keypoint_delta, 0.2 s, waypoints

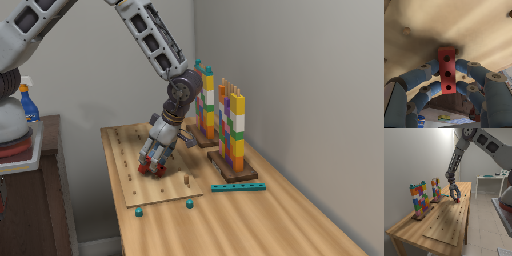R -127 496 1074, -40 89 19, -44 0 -90, 20, tips 19 -18 147, 18 17 148, -18 18 147, -18 -17 148. Camera 1386, -1 35 94, 100 4 0

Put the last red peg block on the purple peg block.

R500501500493500485507500515t500511495i500483492m500484493r500517492
